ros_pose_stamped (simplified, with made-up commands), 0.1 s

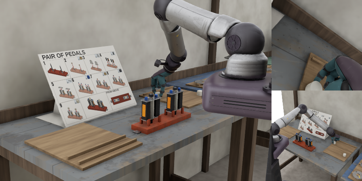R 508 -470 833, 0 0 -100, 88 -47 0, 14, tips 15 27 124, 15 68 125, 7 44 71, -10 40 63, -21 39 57. Base. Camera -82 1117 1261, 40 -89 -24, -91 -41 1
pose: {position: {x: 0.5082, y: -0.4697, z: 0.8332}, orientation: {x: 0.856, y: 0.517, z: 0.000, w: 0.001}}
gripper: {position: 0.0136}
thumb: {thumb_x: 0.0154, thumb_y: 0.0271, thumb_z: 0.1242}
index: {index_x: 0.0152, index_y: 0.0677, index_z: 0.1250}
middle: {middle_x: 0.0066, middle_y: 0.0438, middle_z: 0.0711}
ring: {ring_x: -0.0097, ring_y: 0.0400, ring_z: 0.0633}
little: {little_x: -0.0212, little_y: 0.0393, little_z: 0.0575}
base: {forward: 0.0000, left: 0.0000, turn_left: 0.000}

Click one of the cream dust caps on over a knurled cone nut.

pose: {position: {x: 0.5015, y: -0.4600, z: 0.8541}, orientation: {x: 0.856, y: 0.516, z: 0.001, w: 0.002}}
gripper: {position: 0.0000}
thumb: {thumb_x: 0.0155, thumb_y: 0.0334, thumb_z: 0.1223}
index: {index_x: 0.0161, index_y: 0.0600, index_z: 0.1232}
middle: {middle_x: 0.0066, middle_y: 0.0438, middle_z: 0.0688}
ring: {ring_x: -0.0097, ring_y: 0.0401, ring_z: 0.0612}
little: {little_x: -0.0203, little_y: 0.0403, little_z: 0.0555}
